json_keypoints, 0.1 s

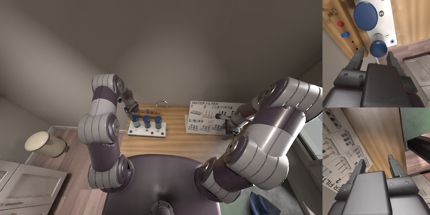R 328 -365 280, 0 0 -100, -98 22 0, 68. L 474 244 197, 0 -2 -100, -86 51 -1, 68. Base. Camera 15 4 938, 59 4 -81, 7 -100 0
{"right": {"points": [327.4, -364.9, 400.4, 370.8, -374.4, 280.5, 285.0, -355.3, 280.2]}, "left": {"points": [473.6, 245.9, 316.8, 436.1, 266.3, 196.4, 511.4, 221.5, 197.2]}, "base": [0.0, 0.0, 0.000]}

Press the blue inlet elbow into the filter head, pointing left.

{"right": {"points": [327.9, -364.9, 400.3, 371.3, -374.3, 280.4, 285.5, -355.3, 280.1]}, "left": {"points": [506.3, 234.2, 324.5, 464.6, 246.8, 204.5, 544.1, 209.8, 205.0]}, "base": [-0.1, 0.0, 0.000]}
